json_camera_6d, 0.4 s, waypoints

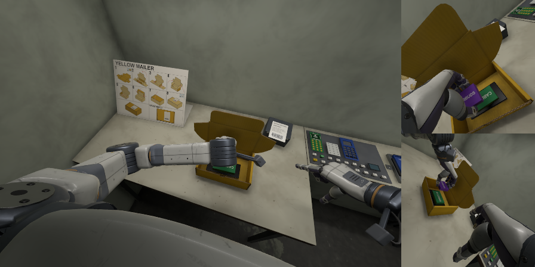R 348 155 490, -12 41 90, -44 -84 33, 72, tips 15 -12 123, 15 105 124, 7 44 74, -10 40 66, -22 39 59. L 106 96 627, 0 62 78, -30 75 -59, 46, tips 15 -15 124, 21 -76 126, 4 -75 125, -13 -74 122, -28 -72 109. Head 18 52. Camera 1533, 0 -61 -79
{"right": {"position": [0.348, 0.155, 0.490], "rotation": [-0.892, 0.356, -0.280, -0.437, -0.837, 0.328], "gripper": 0.072, "thumb": [0.015, -0.012, 0.123], "index": [0.015, 0.105, 0.124], "middle": [0.007, 0.044, 0.074], "ring": [-0.010, 0.040, 0.066], "little": [-0.022, 0.039, 0.059]}, "left": {"position": [0.106, 0.096, 0.627], "rotation": [0.953, 0.240, -0.186, -0.304, 0.747, -0.591], "gripper": 0.046, "thumb": [0.015, -0.015, 0.124], "index": [0.021, -0.076, 0.126], "middle": [0.004, -0.075, 0.125], "ring": [-0.013, -0.074, 0.122], "little": [-0.028, -0.072, 0.109]}, "head": [0.315, 0.909]}

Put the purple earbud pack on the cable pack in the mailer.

{"right": {"position": [0.348, 0.155, 0.490], "rotation": [-0.891, 0.356, -0.280, -0.438, -0.837, 0.328], "gripper": 0.071, "thumb": [0.016, -0.011, 0.123], "index": [0.015, 0.105, 0.124], "middle": [0.006, 0.044, 0.075], "ring": [-0.010, 0.041, 0.066], "little": [-0.021, 0.039, 0.059]}, "left": {"position": [0.115, 0.126, 0.673], "rotation": [0.953, 0.239, -0.186, -0.303, 0.747, -0.592], "gripper": 0.031, "thumb": [0.014, -0.024, 0.123], "index": [0.021, -0.072, 0.125], "middle": [0.004, -0.073, 0.125], "ring": [-0.013, -0.072, 0.121], "little": [-0.028, -0.072, 0.109]}, "head": [0.316, 0.908]}
